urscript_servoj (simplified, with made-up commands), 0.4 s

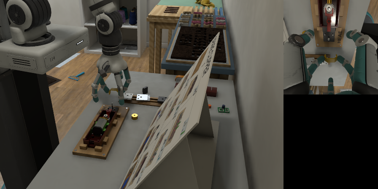R joints 0 11 144 2 25 -137, 369 3 875, 0 1 -100, -71 70 1, 124, tips 0 -79 147, 72 -23 147, 16 22 147, -61 84 139, -26 -8 147. Torso joints 670. Base. Camera 770 -791 1364, -30 81 -50, 94 34 0
servoj([0.0053, 0.1879, 2.5204, 0.0342, 0.4356, -2.3955])
rq_move(54)
set_thumb([0.000, -0.079, 0.147])
set_index([0.072, -0.023, 0.147])
set_middle([0.016, 0.022, 0.147])
set_ring([-0.061, 0.084, 0.139])
set_little([-0.026, -0.008, 0.147])
set_torso([0.670])
set_base([0.000, 0.000, 0.0000])

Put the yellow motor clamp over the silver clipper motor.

servoj([0.3390, 0.2259, 2.4053, 0.0000, 0.5052, -2.6798])
rq_move(59)
set_thumb([0.000, -0.078, 0.147])
set_middle([0.012, 0.019, 0.146])
set_little([-0.022, -0.005, 0.145])
set_base([0.000, 0.000, -0.0001])
